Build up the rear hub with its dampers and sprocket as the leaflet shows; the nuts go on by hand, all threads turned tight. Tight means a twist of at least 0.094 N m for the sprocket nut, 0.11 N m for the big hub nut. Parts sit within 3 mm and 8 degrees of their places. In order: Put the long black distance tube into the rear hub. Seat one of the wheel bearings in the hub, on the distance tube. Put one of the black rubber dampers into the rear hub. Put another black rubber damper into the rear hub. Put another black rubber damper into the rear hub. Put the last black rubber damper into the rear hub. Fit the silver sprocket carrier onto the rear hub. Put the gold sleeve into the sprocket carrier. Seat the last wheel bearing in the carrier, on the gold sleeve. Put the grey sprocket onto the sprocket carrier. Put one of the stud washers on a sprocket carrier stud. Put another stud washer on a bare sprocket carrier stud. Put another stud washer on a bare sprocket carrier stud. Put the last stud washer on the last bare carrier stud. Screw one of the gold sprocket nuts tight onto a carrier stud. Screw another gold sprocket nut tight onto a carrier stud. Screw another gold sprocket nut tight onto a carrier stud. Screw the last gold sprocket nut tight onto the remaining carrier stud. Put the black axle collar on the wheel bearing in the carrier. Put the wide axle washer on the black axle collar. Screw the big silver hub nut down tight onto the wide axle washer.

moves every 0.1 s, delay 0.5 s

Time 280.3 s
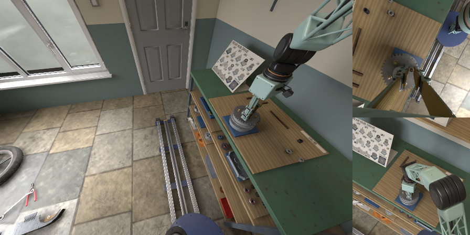C550 R600624359501600501414501449020e570460276

R500500500501460495500
R500500499501460494500
R499501499500460494500
R499500499500460493500
R500501500500460493500
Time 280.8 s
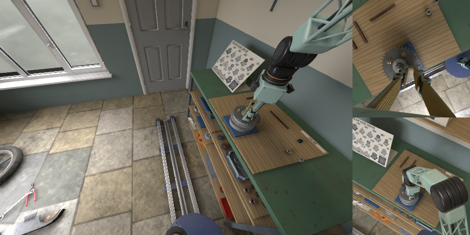C550 R600624359505600507467508406020e568458273

R499499499499460493500
R500500500497461494500
R500500500496461494500
R500500500496460494500
R500500500496460494500
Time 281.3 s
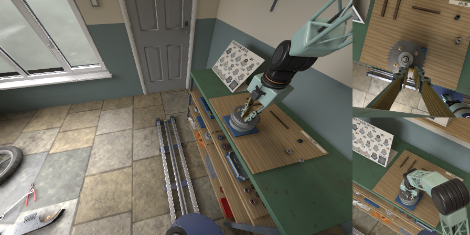C550 R599625358508599513542508409020e566456270

R500500500496461494500
R500500500496461494500
R500500500496461494500
R500500500496461494500
R500500500496460494500
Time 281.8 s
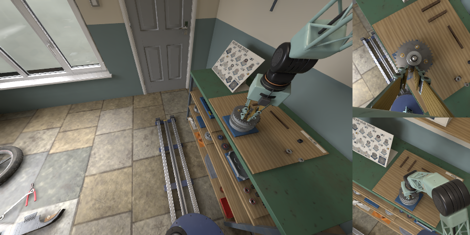C550 R599625358510598515593497462020e566455269

R500500500496460494500
R500500500496460494500
R500500500496461494500
R500500500496461494500
R500500500496461495500
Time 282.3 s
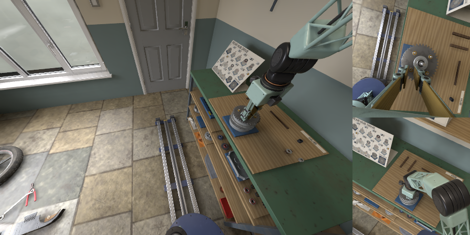C550 R599625358510598515592486535020e566455269

R500500500496461495500
R500500500496460494500
R500500500496460494500
R500500500496461494500
R500500500496461494500
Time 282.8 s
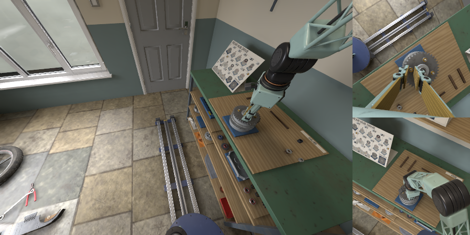C550 R599625358510598515548482586020e566455269

R500500500496460494500
R500500500496461495500
R500500500497468496500
R500500500498478497492
R500500499499489498500
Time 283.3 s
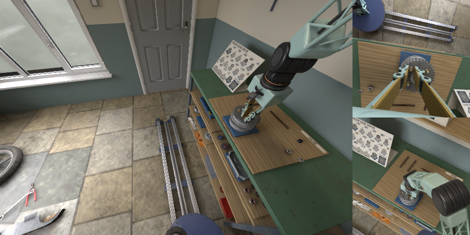C550 R599625358510598514468489594020e566455269

hold
R500500500500500500500
hold
hold
R500500500501512502500
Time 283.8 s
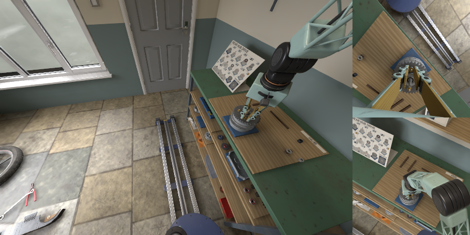C550 R599625358510599514418500558020e566455269

R500500500503524503500
R500500500504533505500
R500500500504537506500
R500500501503539506500
R500500501503540506500
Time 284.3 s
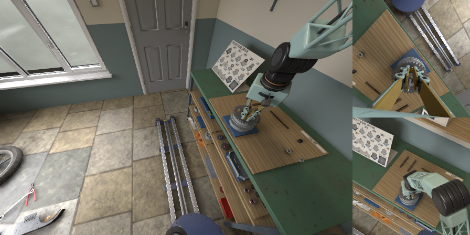C550 R599625358510599514418500557013e566455269

R500500500504540506500
R500500500505540505500
R500500500504540505500
R500500500504540506500
R500500500504540506500
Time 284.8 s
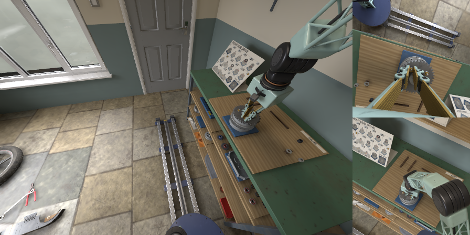C550 R599625358510599514470489595013e566455269

R500500500504539506500
R500500501504539506500
R500500500504540506500
R500500500504540506500
R500500500504540506500
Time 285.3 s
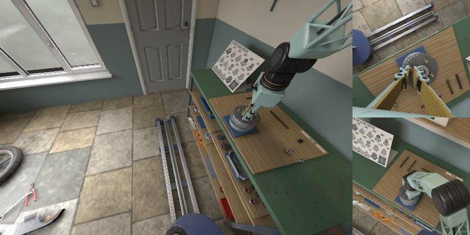C550 R599625358510598514544483588013e566455269

R500500500504539506500
R500500500504540506500
R500500500504540505500
R500500500504540505500
R500500500504539506500
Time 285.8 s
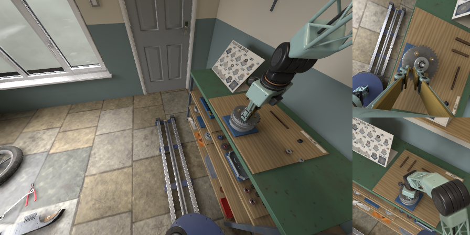C550 R599625358510599514593486533013e566455269

R500500500504539506500
R500500500504540506500
R500500500504540506500
R500500500504540506500
R500500500504540506500
